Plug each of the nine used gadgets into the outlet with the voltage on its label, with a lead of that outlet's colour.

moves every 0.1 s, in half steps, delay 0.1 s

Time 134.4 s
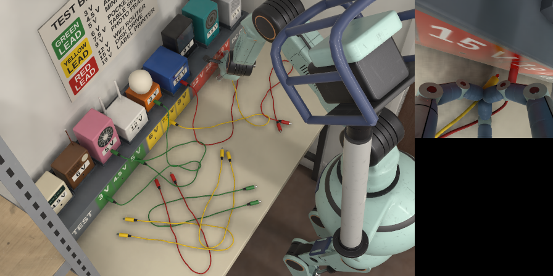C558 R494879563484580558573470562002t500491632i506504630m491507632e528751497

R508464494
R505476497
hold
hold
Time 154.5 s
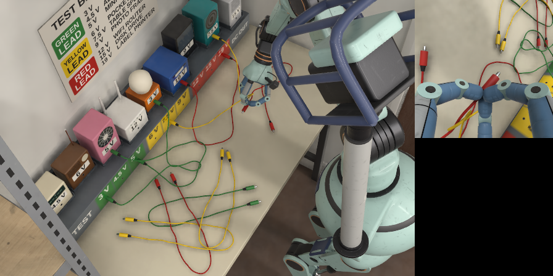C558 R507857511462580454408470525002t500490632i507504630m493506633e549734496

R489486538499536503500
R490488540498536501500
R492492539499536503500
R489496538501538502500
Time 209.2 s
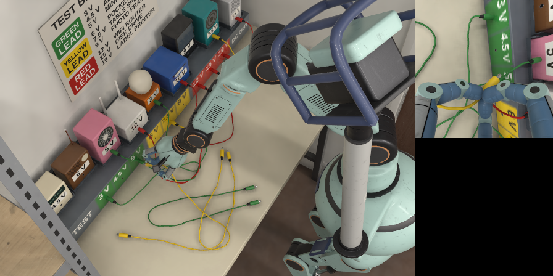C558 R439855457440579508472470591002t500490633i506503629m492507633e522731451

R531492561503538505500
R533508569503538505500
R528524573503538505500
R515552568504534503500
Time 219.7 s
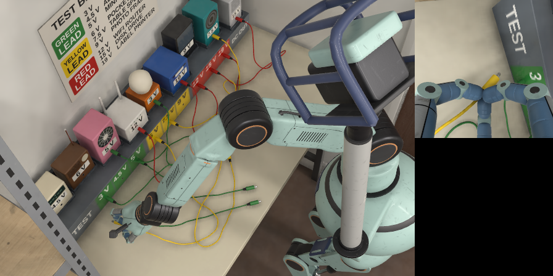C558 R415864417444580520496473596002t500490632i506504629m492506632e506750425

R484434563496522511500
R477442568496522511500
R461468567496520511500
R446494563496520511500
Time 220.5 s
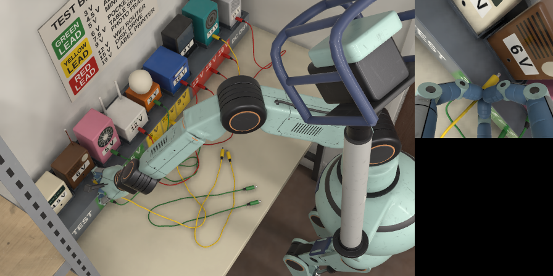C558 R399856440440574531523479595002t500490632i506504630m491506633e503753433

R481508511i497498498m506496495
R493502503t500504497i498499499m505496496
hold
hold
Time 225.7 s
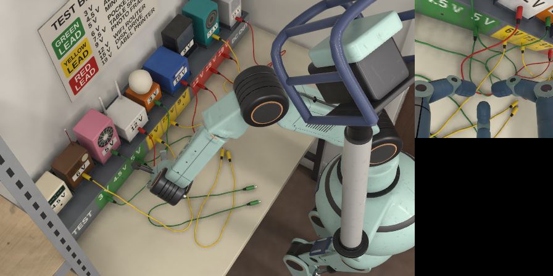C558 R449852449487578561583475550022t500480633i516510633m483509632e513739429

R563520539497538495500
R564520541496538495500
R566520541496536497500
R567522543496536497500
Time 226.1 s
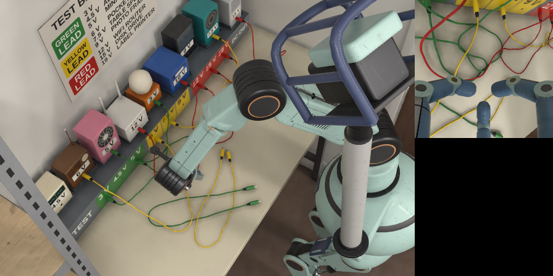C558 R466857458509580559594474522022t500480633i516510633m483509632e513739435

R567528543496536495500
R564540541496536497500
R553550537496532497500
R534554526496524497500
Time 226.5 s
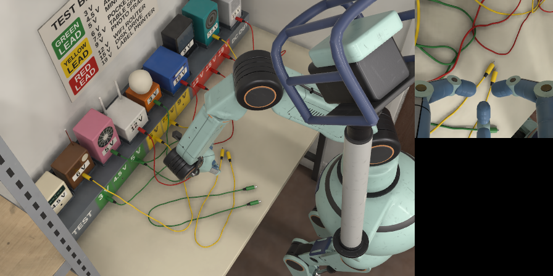C558 R479863466523581553596472500022t500480633i516510633m483509632e512740441

R516550515497514499500
R504532505500506500500
hold
hold
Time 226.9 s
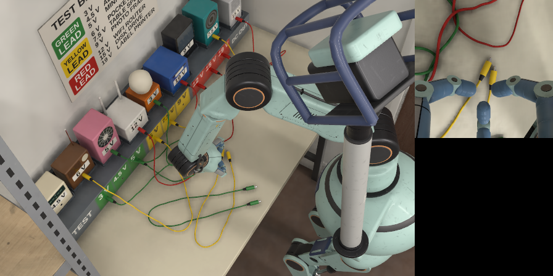C558 R484873470531582549595471488022t500480633i516510633m483509632e507746444

hold
R512506525
R522516545
R516522534
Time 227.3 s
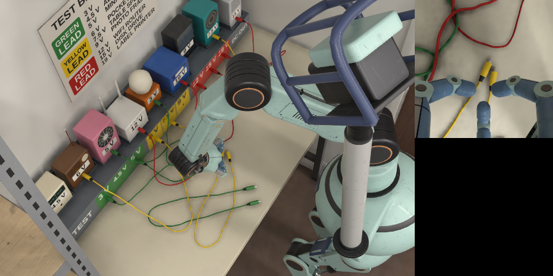C558 R486874473531582549595471488022t500480633i516510633m483509632e507747447

R507524510
R502524499500500500500
R502522499
R502518499
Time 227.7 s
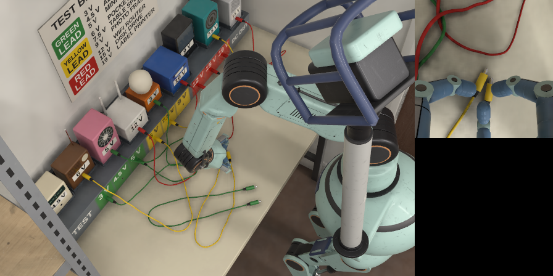C558 R487879476531582549595471488022t500480633i516510633m483509632e505749448

R502514499
R502510499
hold
R500502500
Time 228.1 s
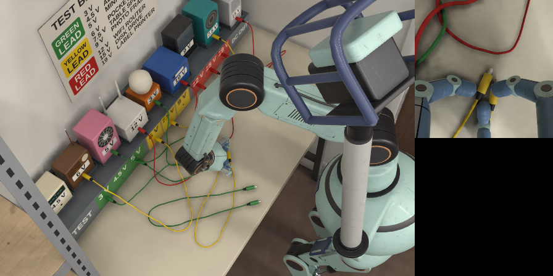C558 R488882476531582549595471488022t500481633i516510633m484510632e504751448

hold
Rm500500501
R500506500
R501510502
R501512502
Rt500505501i496497500m503496501
Rm503496500
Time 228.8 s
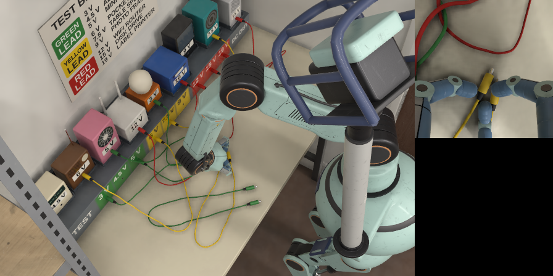C558 R487882476530582548595472488021t500482632i516510633m485511633e504751448

Ri495497500m503496500
Rt500505500i495497500m504495500
Rt500505500i495497500
Rt500505500i499500500m503496500
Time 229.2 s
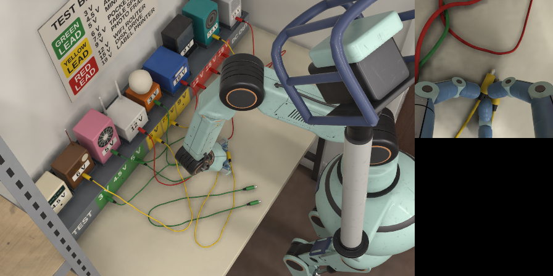C558 R487882476530582548595472488011t500487633i512507633m489508633e504751448

Rt500500499i498500499m500498499
Rt500503497i495498497m503496497
R504508503t500504497i493496496m505495496
R503498501
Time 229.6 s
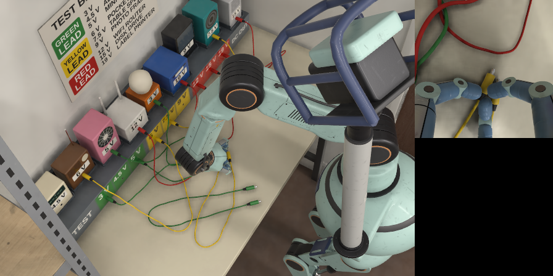C558 R487882476530582548595472488009t500488633i512507632m490508632e504752448

R503486501
R501476502t500505497i495498498m505495496
R500472500i499500500m502497498
R500466500t500502499
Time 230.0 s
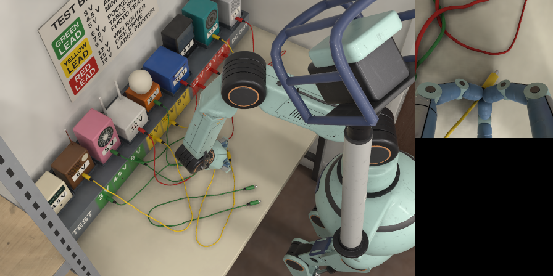C558 R488878476530582549595471489002t500490632i506503630m492506632e506749448

R500464500t500503499i499500500m503497498
R500476500t500503498i498499499m504497497
Ri499500500m503497498
Rt500503498i498499499m504496497
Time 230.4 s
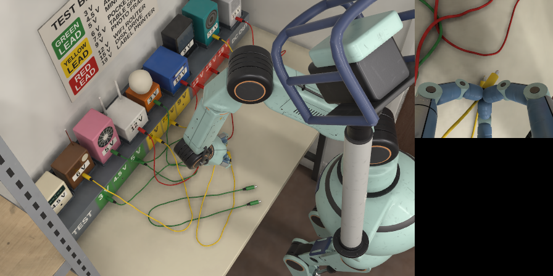C558 R488873476530582549595471489002t500490632i506504630m492506632e509745448

hold
Rt500504498
R499492503500496500500
R496468511502482499500
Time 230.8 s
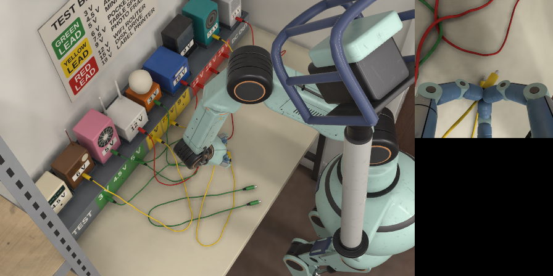C558 R488873476530582549595471489002t500490632i506504630m492506632e508745448

R492448521504470498500
R491444527504466498500
R490450531504464498500
R489456536504462498500
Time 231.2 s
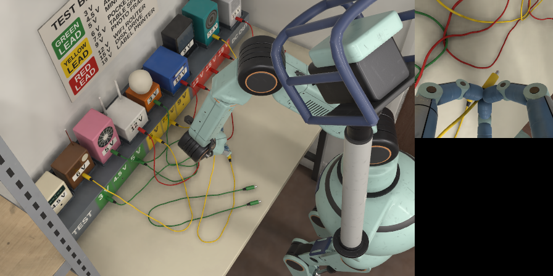C558 R485862481519581556595471510002t500491632i506504630m492506632e515737448

R486464540504462500500
R485472543506462499500
R484480545506462499500
R485486547504464500500
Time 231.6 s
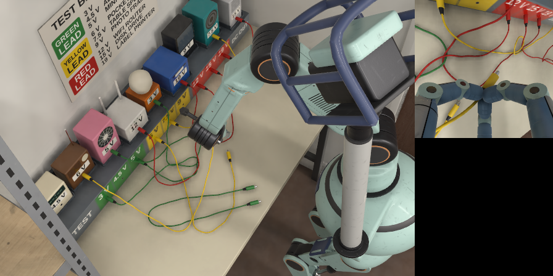C558 R482855490503579562588469535002t500491632i506504630m492506632e522731451

R483490548504464500500m505496497
R483494548504462500500i498498499
R481500549504462503500t500504497i497498499m506495496
R483506548504464503500t500505497i496498498m506495495
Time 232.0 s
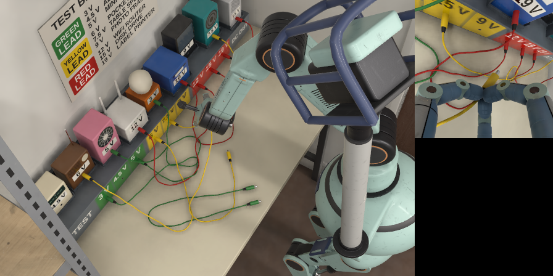C558 R477853503483577562573468560001t500490633i506503630m492506633e527728457

R482514546505464502500t500506496i495497497m507495494
R480524543504462503500
R479534539504462503500
R480544532504462503500
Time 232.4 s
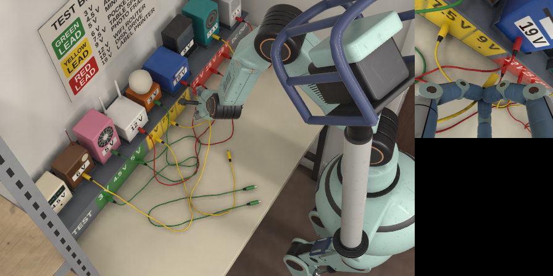C558 R473857511467575558556467575001t500491633i506503630m492506633e526730463

R481552525504462503500
R481560520502462504500
R483562515502468504500
R485556510502482504500
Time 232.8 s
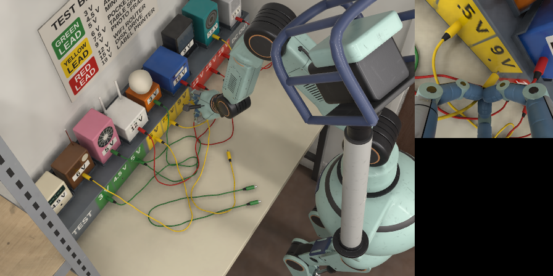C558 R468869516452573548534465587001t500491633i506503630m492506633e522739474

R486542507
R493522503t500505497i497498498m506495495
Rt500504497i498499499m505496496
R502500499498498501500
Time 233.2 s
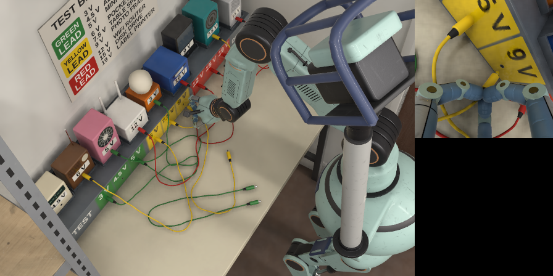C558 R466876517448572546530465589001t500491633i506503630m492506633e517747479

hold
R500500500500500500500
hold
hold
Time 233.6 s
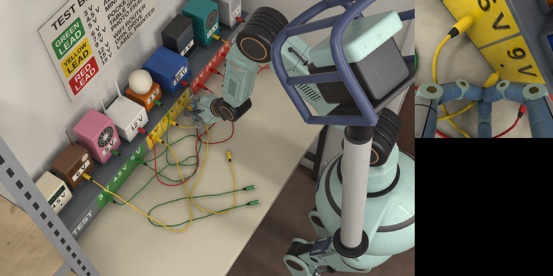C558 R466876517448572546530465589001t500491633i506503630m492506633e517747479

R495500503504492505500
R490498507507486510500
R489500510506490508500
R490504511
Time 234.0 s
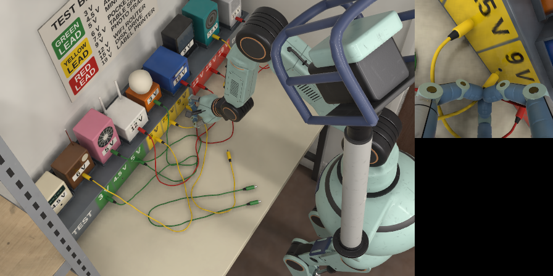C558 R464876518442568545526463589001t500491633i506503630m492506633e517749481

R491502509
R490500507
R486498509
R483500510t500505497i497498498m506495495
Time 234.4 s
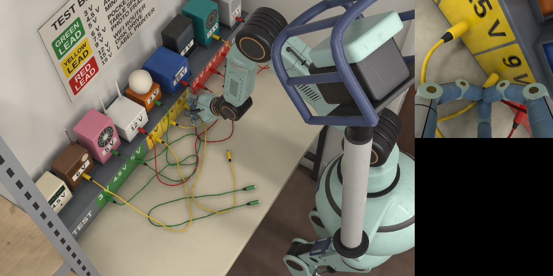C558 R463876520442568545526463589001t500490632i505503630m492505633e517749481

R481500511t500506497i496498498m507495495
R479500512i496498498
R483500510
R490500507t500507496
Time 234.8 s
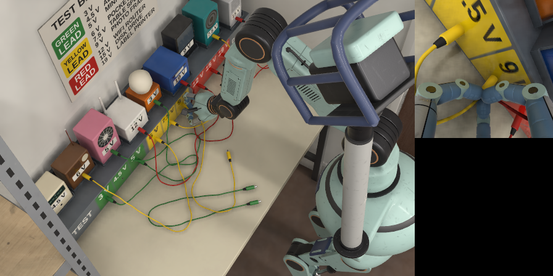C558 R461876521442568545525463589001t500490633i505503629m490505633e516750482

R496500502
R505500497
R505500497
Rt500506496i497498498
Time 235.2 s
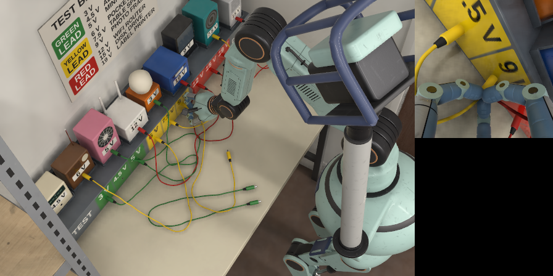C558 R461876521441568545526463589001t500490633i505503630m491505633e517750482

Rt500505497i498498499m506496496
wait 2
R500502500t500507495i496497497m508495494
R499504503i495497496m509494493
R497504504
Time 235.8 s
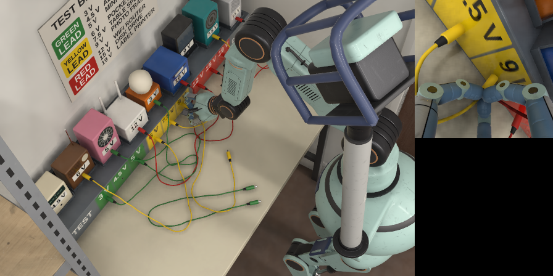C558 R461876521442568545526463589001t500491633i505503630m491506633e517750482

R494502505
R492500506t500508494i493496496m511493492
R491500509t500509494i493495495m512493491
R489500510i492495495
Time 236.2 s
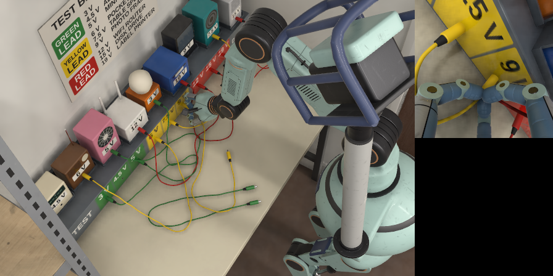C558 R461877521442568545525463589001t500490633i505503630m491505633e516750482

Rt500510493
R494500505
R500500500
R502500499
hold
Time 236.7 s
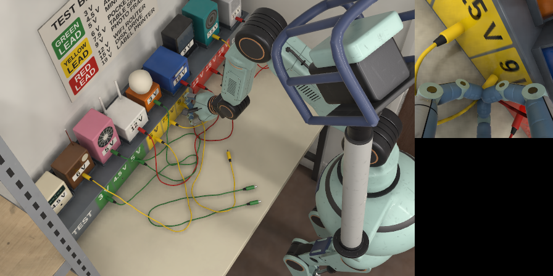C558 R461877521442568545526463589001t500490634i505503630m491505633e516750482

Rt500509493i493496495m511493491
Rt500507495i495497497m509494493
hold
R498500501t500508495m510494493
R494500505
R490500507
R488500508t500509494i494496496m511494492
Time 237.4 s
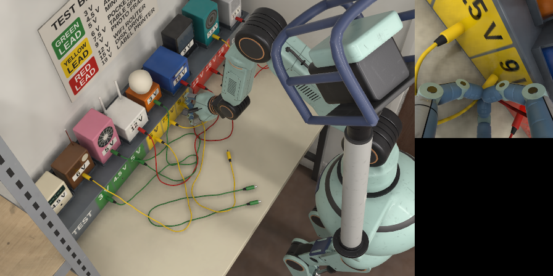C558 R461877521442568545526463589001t500490634i505503630m491505633e516750482

R488500508t500510493i493496495m512493491
R488500508i492495495m512493490
R492500506
R495500504
R497500504
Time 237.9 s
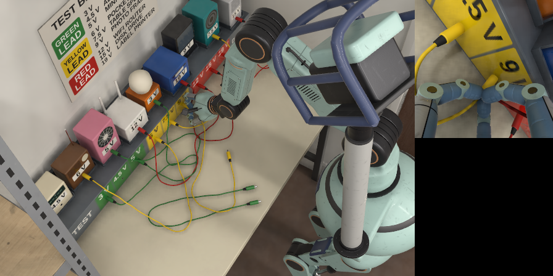C558 R461877521442568545525463589001t500490634i505503630m491505633e516750482

hold
hold
R495500503
R491500504
R487500506
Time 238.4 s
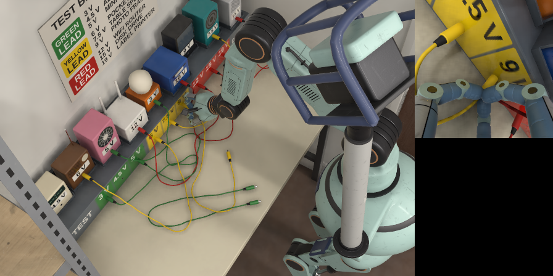C558 R461877521442568545526463589001t500490634i505503630m491505633e516750482

R486500509
hold
R488500508
R494500505
R496500502
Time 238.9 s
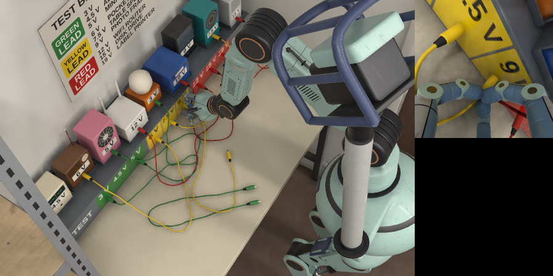C558 R461877521442568544525463589001t500490634i504503630m491505633e516750482

R498500501
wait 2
Rt500508494i494497496m511494492
Rt500501496i501501499m504498495
Rt500493499i509505502m496503498
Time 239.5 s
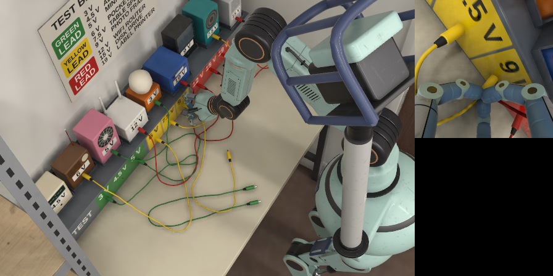C558 R461877521442568545526463589001t500490634i504503630m491505633e516750482

Rt500490501i512507503m492504500
Rt500490501i511506503m491505501
Rt500496500
hold
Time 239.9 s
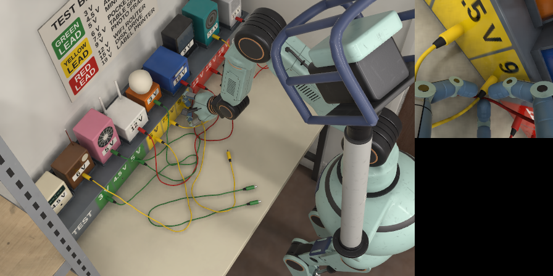C558 R461877521442568545526463589019t500481634i514508632m486508632e516750482

hold
R502500499m498501501
R504500498
R505496497
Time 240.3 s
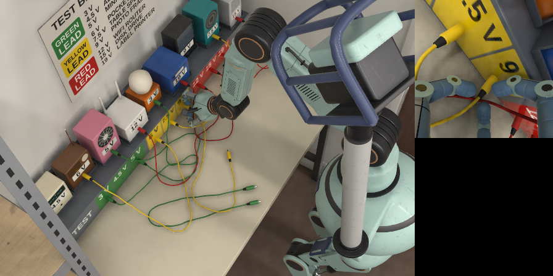C558 R461876521442568545526463589024t500481633i517510633m482510632e516750482

R508488494m499500501
R515478490
R520468486m501499500
R525458483m502499499
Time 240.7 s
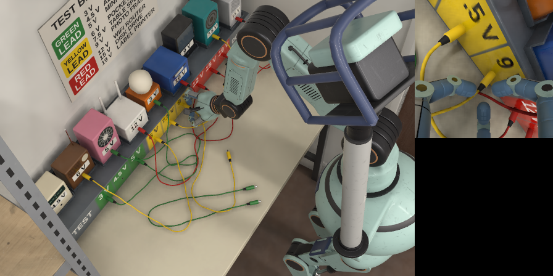C558 R464873519441568545526463589024t500481633i517510633m481510633e518747481

R530454479
R537454476
R545450470
R551450467
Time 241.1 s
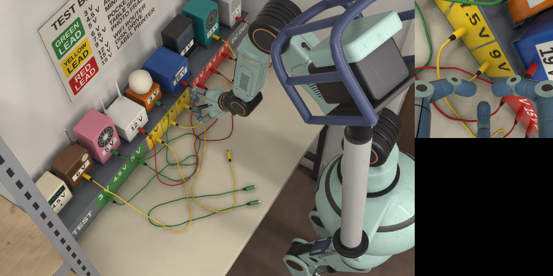C558 R473861513441568545526463589023t500481633i517510633m483510632e527734475

R551456467
R537470476
R515486490
hold
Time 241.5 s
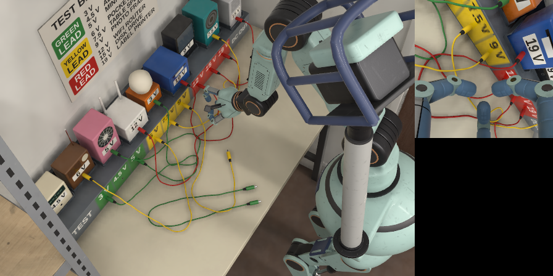C558 R480854508441567545526463589023t500481633i517510633m483509632e533728471

hold
hold
hold
B499502500
B499508500
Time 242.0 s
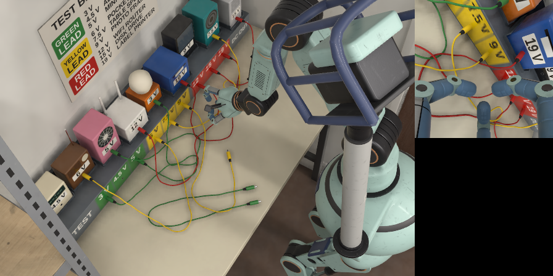C558 R480854508442568545526463589023t500481633i517510633m483509632e534727471

B499516500
B499523500
B498528500
B498531500
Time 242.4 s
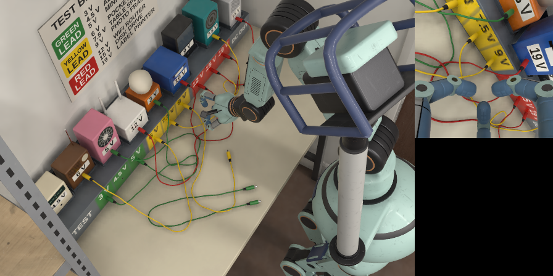C558 R477854501442568545526463589023t500481633i517510633m483509632e531727465

B498530500
B498526500
B499521499
B499514499
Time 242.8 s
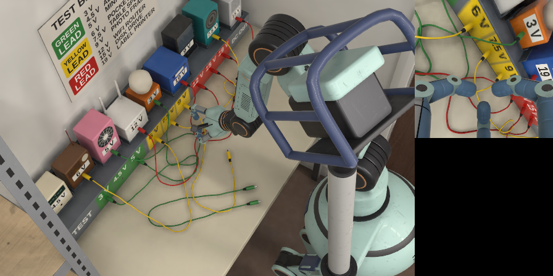C558 R470854490442568545526463589023t500481633i517510633m483509632e524727454

hold
hold
hold
hold
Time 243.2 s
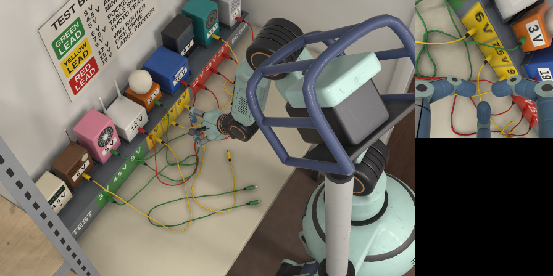C558 R470854489442568545526463589023t500481633i517510633m483509632e522727451

hold
hold
hold
hold
